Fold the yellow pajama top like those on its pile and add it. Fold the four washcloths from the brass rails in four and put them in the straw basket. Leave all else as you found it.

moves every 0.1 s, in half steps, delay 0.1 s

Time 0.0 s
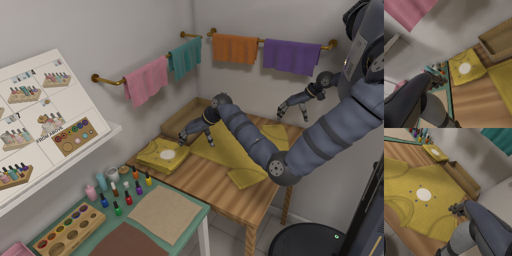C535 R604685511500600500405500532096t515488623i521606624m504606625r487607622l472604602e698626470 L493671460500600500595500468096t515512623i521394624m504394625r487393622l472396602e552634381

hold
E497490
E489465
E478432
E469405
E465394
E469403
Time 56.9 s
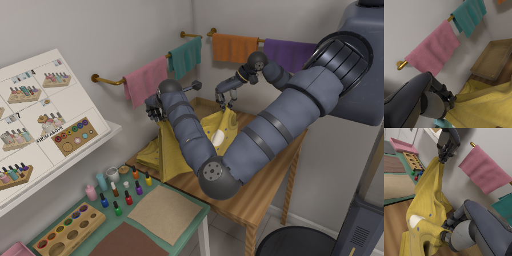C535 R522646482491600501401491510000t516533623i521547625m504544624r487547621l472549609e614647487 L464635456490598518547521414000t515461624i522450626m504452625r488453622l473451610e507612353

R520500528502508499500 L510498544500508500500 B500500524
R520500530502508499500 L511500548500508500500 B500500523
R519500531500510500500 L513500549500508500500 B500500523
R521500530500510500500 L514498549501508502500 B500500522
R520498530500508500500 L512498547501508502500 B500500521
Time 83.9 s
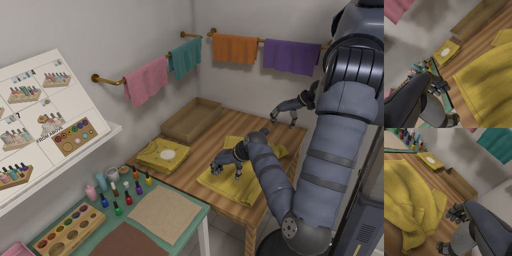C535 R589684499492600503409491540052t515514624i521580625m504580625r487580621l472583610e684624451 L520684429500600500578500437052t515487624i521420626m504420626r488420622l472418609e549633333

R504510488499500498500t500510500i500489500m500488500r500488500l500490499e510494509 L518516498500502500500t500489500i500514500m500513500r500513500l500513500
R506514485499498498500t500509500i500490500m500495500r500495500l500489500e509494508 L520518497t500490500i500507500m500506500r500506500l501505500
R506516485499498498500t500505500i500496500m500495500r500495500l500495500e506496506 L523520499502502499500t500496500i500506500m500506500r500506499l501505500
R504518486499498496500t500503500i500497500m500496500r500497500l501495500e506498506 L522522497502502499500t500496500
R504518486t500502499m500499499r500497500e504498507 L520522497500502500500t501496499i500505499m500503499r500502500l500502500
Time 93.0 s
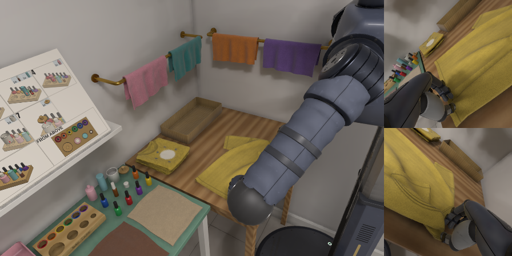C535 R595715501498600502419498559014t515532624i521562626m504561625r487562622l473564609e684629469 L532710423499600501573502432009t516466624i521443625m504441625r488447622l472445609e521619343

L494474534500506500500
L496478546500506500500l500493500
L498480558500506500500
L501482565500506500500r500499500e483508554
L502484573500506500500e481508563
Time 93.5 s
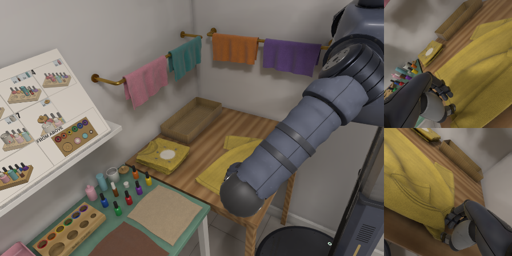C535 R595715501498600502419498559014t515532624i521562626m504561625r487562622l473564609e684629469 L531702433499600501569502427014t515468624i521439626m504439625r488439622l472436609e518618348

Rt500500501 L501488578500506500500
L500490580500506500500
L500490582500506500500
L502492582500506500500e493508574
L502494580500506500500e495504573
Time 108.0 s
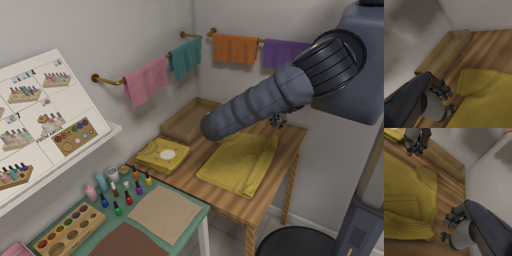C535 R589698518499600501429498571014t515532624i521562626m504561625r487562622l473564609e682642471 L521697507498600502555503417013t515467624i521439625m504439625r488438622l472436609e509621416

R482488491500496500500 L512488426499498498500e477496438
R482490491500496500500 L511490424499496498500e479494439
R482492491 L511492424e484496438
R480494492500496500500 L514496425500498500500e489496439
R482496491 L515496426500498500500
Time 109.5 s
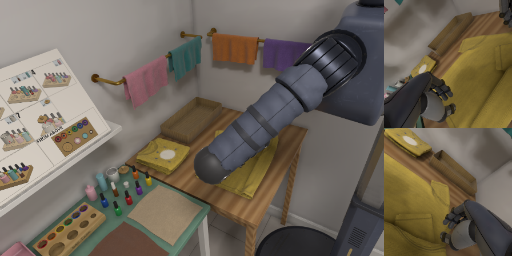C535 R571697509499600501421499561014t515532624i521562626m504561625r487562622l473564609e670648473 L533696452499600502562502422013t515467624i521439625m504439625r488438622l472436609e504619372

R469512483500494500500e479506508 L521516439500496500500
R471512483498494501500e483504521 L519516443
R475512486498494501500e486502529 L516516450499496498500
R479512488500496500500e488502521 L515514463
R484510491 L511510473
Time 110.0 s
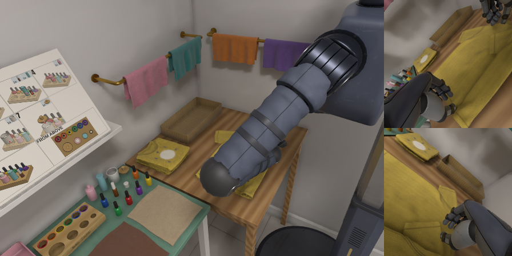C535 R564701505499600501417499556014t515532624i521562626m504561625r487562622l473564609e664649476 L538700438499600502565502424013t515467624i521439625m504439625r488438622l472436609e508618361

L505506487
L501502494
hold
R500500500
hold
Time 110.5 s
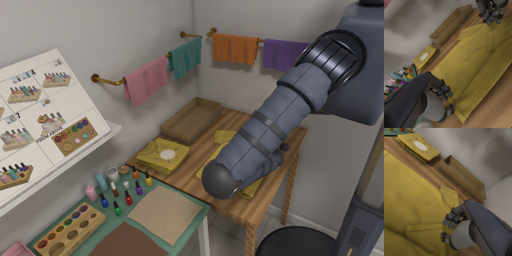C535 R562701504499600501417499556014t515532624i521562626m504561625r487562622l473564609e663650477 L539701435499600502565502424013t515467624i521439625m504439625r488438622l472436609e509618359

R500504500 L503504501
R503510501 L503510501
R504516502 L504518499
R504522502 L507522500
R504526502 L509526499
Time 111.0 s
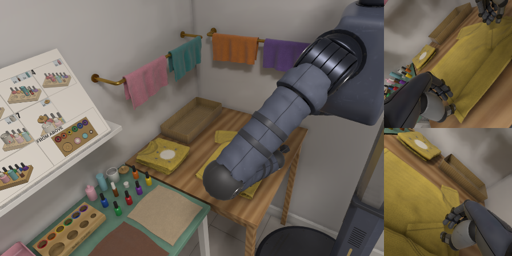C535 R563704504499600501417499556014t515532624i521562626m504561625r487562622l473564609e663650477 L540704435499600501565502424013t515467624i521439625m504439625r488438622l472436609e509619360

R504528499 L506528498e506514513
R504530499 L504528499
R502530499 L503528501
R500528500 L502528499
R500524500 L503524501
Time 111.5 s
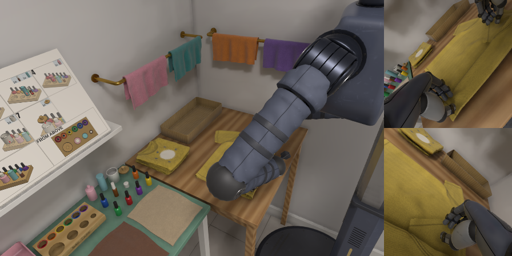C535 R563712504499600501417499556014t515532624i521562626m504561625r487562622l473564609e663650476 L541712435499600502565502424013t515467624i521439625m504439625r488438622l472436609e511623362

R501518502 L500518500
R501512502 L498514501
R500506500
R500504500
Lt499501500
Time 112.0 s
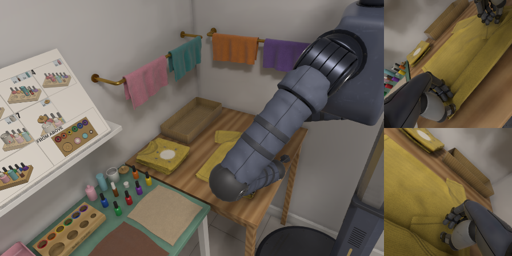C535 R563715504499600501417498556014t515532624i521561626m504561625r487562622l473564609e662650476 L541715435499600502565502424013t515467624i521439625m504439625r488438622l472436609e513625363

Ri499500500m500501501 Lm501499501
hold
R499504503 L497502499
R498504504 L496502501i500499501
R495504506 L493502505i500498501
R494504509m500502500 L489502505
R492504510i501500500 L487504506
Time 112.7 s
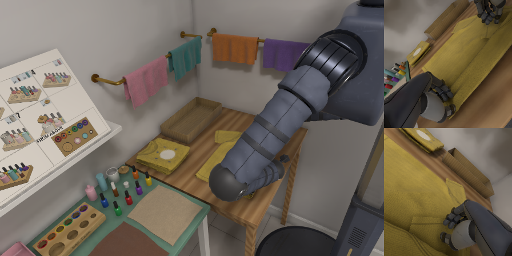C535 R563715505499600501417498556014t515532624i520561625m504561625r487562622l473564609e661650476 L541715435499600502565502424014t515468624i521440625m505439625r488438622l472436609e513625363

R491504511 L486504507m499498501
R491504511m501502501e494500519 L486502507t500499500
R491504511i500501500e494498523 L486502507i500497500
R491504511 L487504506
R492504510i500502500m500501501 L489504505
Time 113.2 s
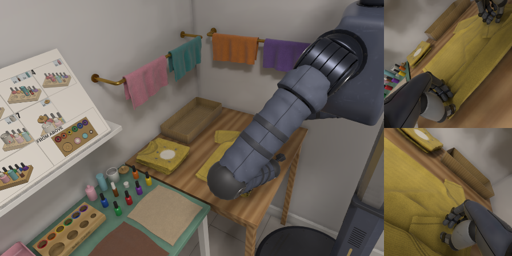C535 R560715508499600501417498556014t515532624i521560625m505562625r487562622l473564609e659650480 L538715437499600502565502424013t515468624i521439625m504439625r488438622l472436609e512624364

R495504506t499501500 L491502504
R496504505 L491502501
Rm499501501 Li500498501
L496502501
hold
Ri499501501 Lm500497501
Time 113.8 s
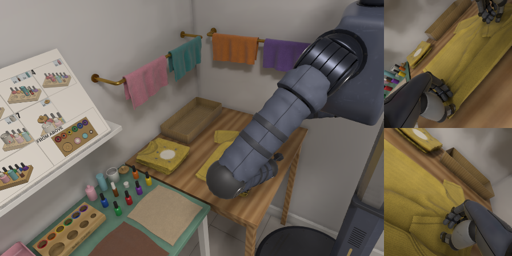C535 R559715509499600501417498556014t515532624i521562625m504561626r487562622l473564609e658650481 L536715438499600502565502424014t515467624i521438626m504439625r488438622l472436609e511623364

hold
Rm500501500 Li500499500
R503504501 L499504498t500501500
R504504499m500502500 L501504497
R508504497i501500500 L504502495t500501501m500499501
R510504493m500501500 L507502493i500500501
R513504491 L511504492e501504504
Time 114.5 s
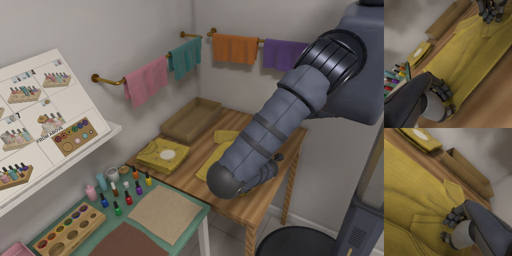C535 R560715508499600501417498556014t515534624i521562626m504563625r487562622l473564609e658650481 L537715437499600502565502424016t515468625i521437626m504437626r488438622l472436609e511623364

R515504487t500499501m500499500 L515504490
R515504487t500498501i500499500 L515504490t500500499i500502499
R514504488 L514504488m501501500
R515504490 L512504489
R513504491t501497500i500499499m500499500 L512504489
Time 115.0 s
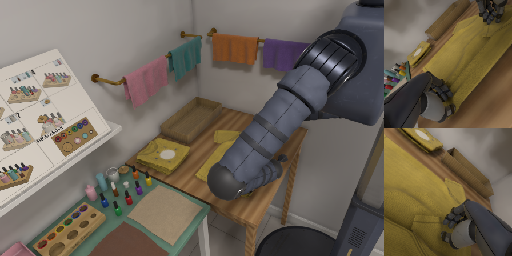C535 R563715506498600501417498556013t515534625i521562626m504562625r487562622l473564609e661650479 L540715436499600502565502424015t515468624i521438626m504438626r488438622l472436609e512624363

R510504493 L511504492m500501500
R508504494t500497500 L508504494i501501500
hold
R503504498 Lm499501500
Rt500497501
Ri499500500 Li499500500
Rt500492500i499505500m500505500r500505500l500505500 L501502497t500504500i499495500m500495500r500496500l500496500
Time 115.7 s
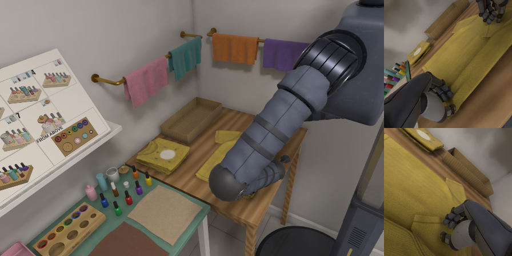C535 R564715505499600501417498556014t515532624i521561625m504561625r487562622l473564609e663650478 L541715434499600502565502424014t515468624i522439625m504439625r488438622l472436609e513625363

R503496498t500482500i499516500m500515500r500513500l500512500 L501494497t500513500i499485499m500485500r500487500l500489500
R502486499t500478500i500520500m501520500r500514500l500513500 L499486498498500501500t500513500i500482499m500482499r500487500l500488500
R498474501t500481499m501516500r500510500l500510500 L497474502l500491500
R495466503t500496500i501503500m500504500 L495466503i500498500m500497500
R495464506t500504500i501497500m499497500 L493464505i500503501m500502501
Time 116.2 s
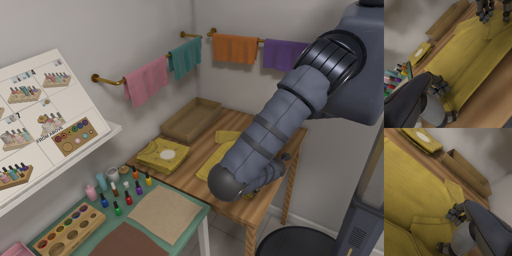C535 R564712504499600501417499556054t515511624i520580625m505580625r487576622l473577609e664649478 L541712434499600501565502424044t515481624i521422624m504422624r487425622l472423609e512623362

R494464509500502500500t500507500l500501500 L492464510m500503501e486482500
R493468515499504498500m500498500 L490466517e483484507
R489470520499504498500t500502500 L487470524499500498500
R488472528499504498500 L486474532
R487474534500504500500 L483474539
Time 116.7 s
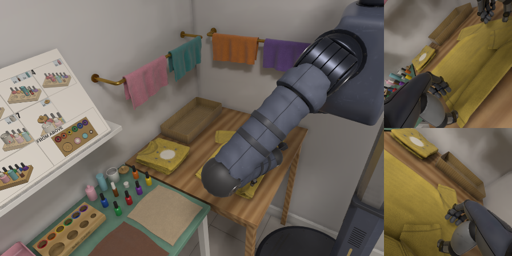C535 R562702508500600501419499558046t515516624i521577625m504578625r487578622l473580609e662649480 L538702438499600501565501424042t515482624i521425625m504424625r487424622l472422609e508619362

R489480537500504500500 L484478540
R489484537499504498500 L484484540
R492490530499504498500 L487490534499500498500
R492494523 L488494525
R496498512 L495498513
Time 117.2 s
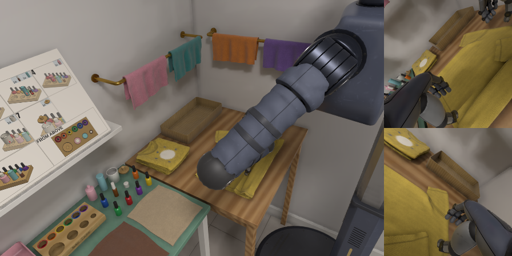C535 R559698517500600500421500561046t515516624i521577625m504577625r487578622l473580609e658650485 L534698448500600500565500424042t515482624i521425625m504424625r487424622l472422609e506619368

L498500504
hold
hold
B500500505
B500500518
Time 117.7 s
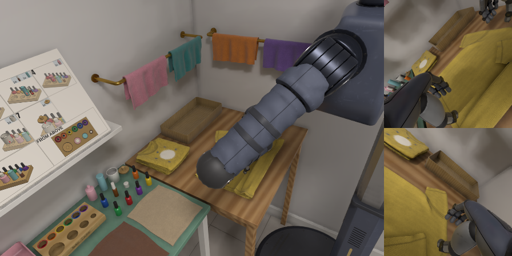C535 R559698518500600500421500561046t515516624i521577625m504577625r487578622l473580609e657650486 L534698449500600500565500424042t515482624i521425625m504424625r487424622l472422609e506619369

L501500497 B500500537
B500500553
R498498497 B500500561
L499500498500498500500 B500500559
R499500498 B500500550
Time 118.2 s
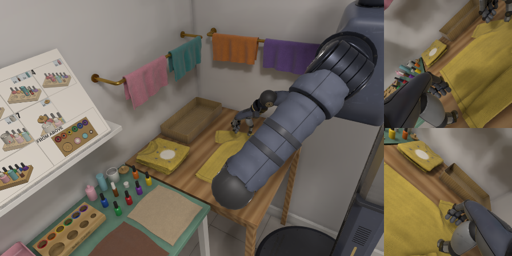C535 R544698507500600500412500548046t515516624i521577625m504577625r487578622l473580609e648650491 L530698435500600500577500436042t515482624i521425625m504424625r487424622l472422609e514619353

B500500534
B500500515
R501500504 L501500504500502500500
R501500504
hold
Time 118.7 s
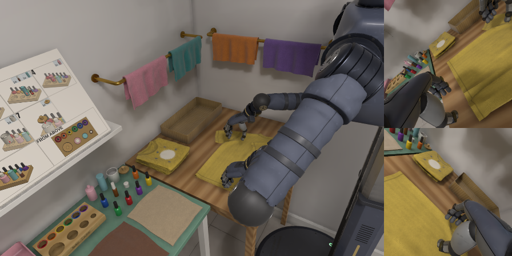C535 R537698500500600500408500540046t515516624i521577625m504577625r487578622l473580609e640650493 L529698427500600500582500443042t515482624i521425625m504424625r487424622l472422609e522620342

hold
hold
hold
Re499504475
Re497508452
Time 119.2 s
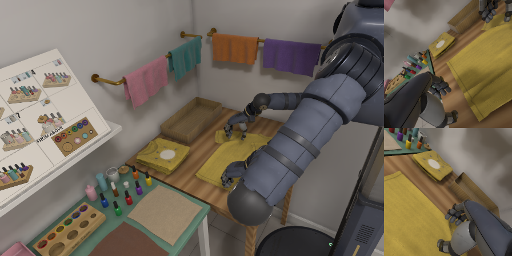C535 R537698501500600500408500540046t515516624i521577625m504577625r487578622l473580609e640650493 L529698428500600500582500442042t515482624i521425625m504424625r487424622l472422609e522619343

Re494508440
Re494506451
hold
hold
hold
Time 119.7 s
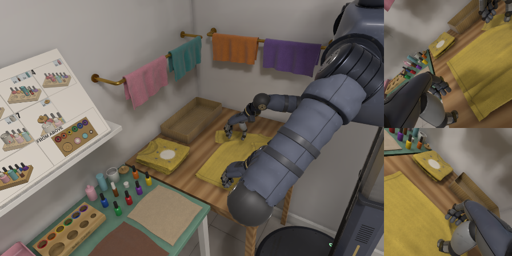C535 R537698500500600500408500540046t515516624i521577625m504577625r487578622l473580609e639651482 L529698428500600500582500442042t515482624i521425625m504424625r487424622l472422609e522620343

R498500507 L493500509
R497500514e498498524 L485500516
R495500521e499496543 L476500526
R494502528e498494552 L470500535
R491502533500502500500e493494543 L464500541
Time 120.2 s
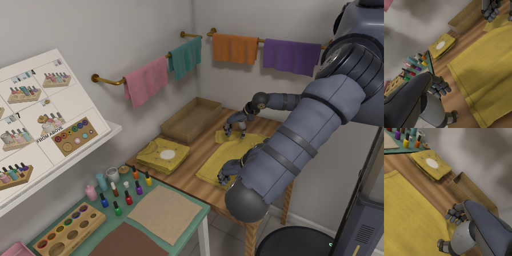C535 R536698504500600500408500540046t515516624i521577625m504577625r487578622l473580609e639651487 L525698432500600500582500442042t515482624i521425625m504424625r487424622l472422609e520620345

R491502538 L463502544500498500500
R490502536 L461502543
R488504537 L462504542
R486504537 L462504540
R486506535500502500500 L464504539e486500537
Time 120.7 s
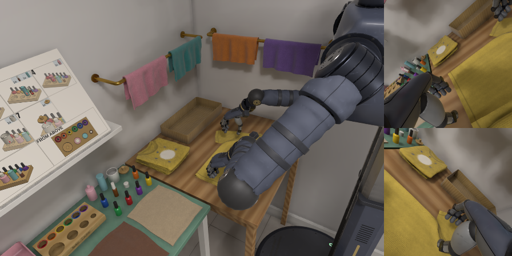C535 R533699513500600500409500541046t515516624i521577625m504577625r487578622l473580609e636650496 L515699443500600500582500443042t515482624i521425625m504424625r487424622l472422609e517621354

R486506535 L465504539e486498537
R484506536 L465506539500498500500e491502538
R484506536 L465508539e493504537
R483508534501502502500 L467508538e494504536
R481510535 L468508535501500502500e496502534
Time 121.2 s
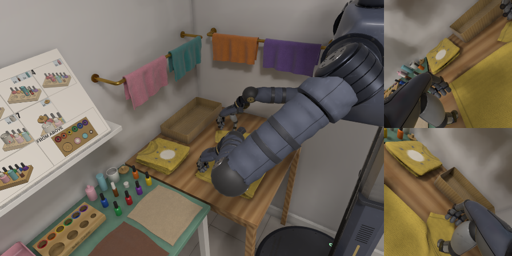C535 R529700523500600500409500542046t515516624i521577625m504577625r487578622l473580609e631649501 L506701453501600500583500444042t515482624i521425625m504424625r487424622l472422609e514622364

R479512534 L470512533
R479522534 L470522533
R479530534501500502500 L472528532501500502500
R480532531 L475532529
R480532527501500502500 L478532526
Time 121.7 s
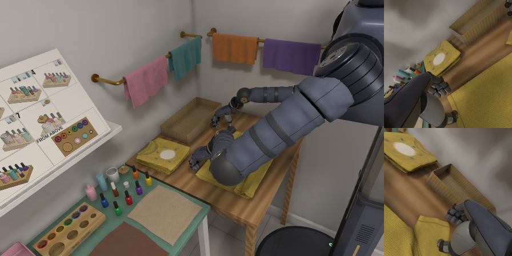C535 R524705531499600501409499542046t515516624i521577625m504577625r487578622l473580609e624647505 L498705462500600500583500444042t515482624i521425625m504424625r487424622l472422609e514623374

R484526521 L484526519503500501500
R489518515 L490518512
R495510508 L493510505
L499504503
hold
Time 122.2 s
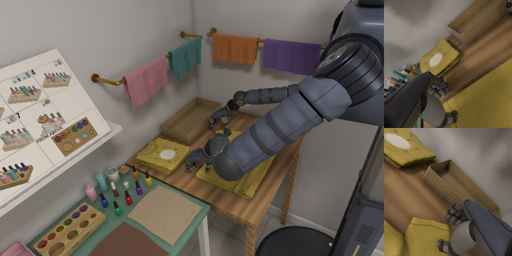C535 R520712537499600501409499542046t515516624i521577625m504577625r487578622l473580609e618646507 L494711466499600501583501444042t515482624i521425625m504424625r487424622l472422609e516626380

hold
R499502498 L500502500
R499504498 L500504500
R499506498 L500506500
R499508496 L497508499
R497512497499500498500 L497512499497500499500
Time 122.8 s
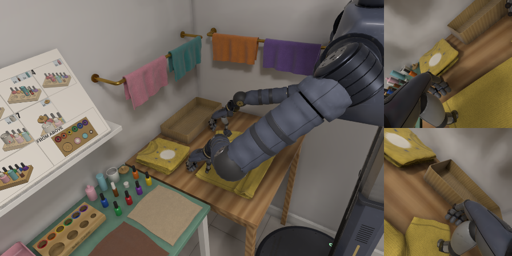C535 R520712536499600501409498542046t515516624i521577625m504577625r487578622l473580609e618646506 L494712466499600501583502444042t515482624i521425625m504424625r487424622l472422609e517626380

R497512497 L500512500
R496512495499500498500 L500512500
R499510496499500498500 L500510500
R499508496 L500508500
R499504498 Le496496506
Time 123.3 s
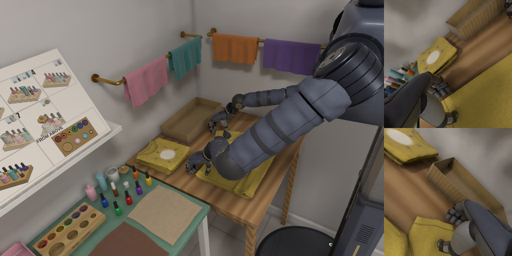C535 R519715535500600500409500542046t515516624i521577625m504577625r487578622l473580609e616646506 L494715466500600500583500444042t515482624i521425625m504424625r487424622l472422609e518627382

R499504498 L500504500
hold
R500504500
Lt501500501
Rt501504500i500497500m500496500r500496500l500496500 Lt501496501i500504500m500505500r500505500l500504500
Rt501505500i500496500m500495500r500495500 Li500505500
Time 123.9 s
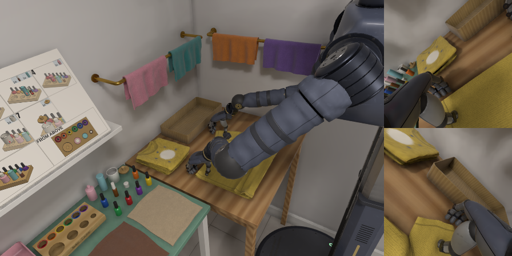C535 R519716535500600500409500542046t514516624i521577625m504577625r487578622l473580609e615646505 L494716466500600500583500444042t514482624i521425625m504424625r487424622l472422609e517627382

Ri500496500m500495500r500495500l500495500 Lt501494500i500505500m500505500r500506500l500505500
Rt501504500i500496500m500495500r500495500l500495500 Lt501493500i500505500m500505500r500506500l501505500
Rt501504500i500496500m500495500r500495500l500495500 Lt501493500i500505500m500505500r500506500l501505500
Ri500496500m500495500r500495500l500495500 Lt501493500i500505500m500505500r500506500l500505500
Rt500505500i500496500m500495500r500495500l500495500 Lt501492499i500505500m500505500r500506500l500505500
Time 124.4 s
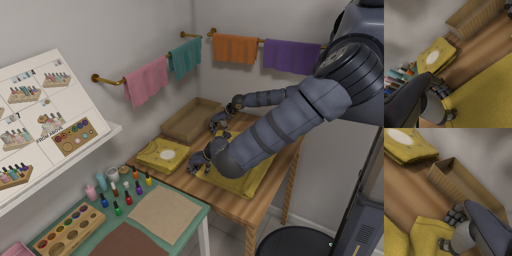C535 R519716535500600500409500542036t515519624i521571625m504569625r487570622l472572609e615646505 L494716466500600500583500444029t514477625i521433625m504433625r487434622l473430609e517627382

Ri500496500m500495500r500495500l500495500 Lt501492499i500505500m500506500r500506500l500505500
Rt500505500i500496500m500495500r500495500l500495500 Li500506500m500506500r500506500l500506500
Rt501506500i500496500m500495500r500495500l500495500 Lt500495500i500506500m500506500r500506500l500505500
Rt501506500i500496500m500495500r500495500l500495500 Lt500495500i500506500m500506500r500506500l500506500
Rt501506500i500496500m500495500r500495500l500495500 Lt500495500i500506500m500506500r500506500l500506500
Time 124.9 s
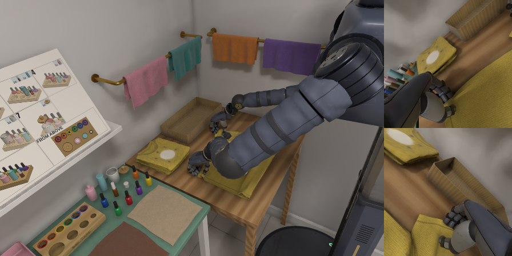C535 R519715535500600500409500542023t515524625i521564625m504561625r487561622l472563609e615646505 L494716466500600500583500444011t515469625i521442626m504442626r487444622l472439609e517627382

Rt500506500i500496500m500495500r500495500l500495500 Lt500494500i500506500m500506500r500506500l500506500
Rt500507500i500496500m500495500r500494500l500494500 Lt500493499i500507499m500506499r500506499l500506500
Rt500507500i500496501m500495500r500494500l500494500 Lt500493499i500507498m500506499l500506500
Rt500508499i500496500m500495499r500494500l501494500 Lt501495499i500504498m500503499l501505500
Rt500508500i500494500m500494500r500494500l501494500 Lt502481493i499510496m501505497r500501500
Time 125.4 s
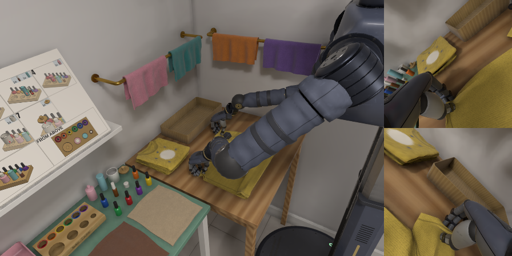C535 R519715535500600500409500542010t515531625i521559626m504554626r487553622l472555609e615646505 L494716466499600500583501444001t514465625i521449626m503450626r487452621l472448610e517627382

Rt500507500i500494500m500495500 Lt504466484i498518492m501509495
Rt501503500i500494500m500495500 Lt507456475i497525488m501512493
Rt501502499i500493499
Rt502515496i499493498m500495498 Li498525487
Rt504532488i498486494m501492495 L499504498499500498500
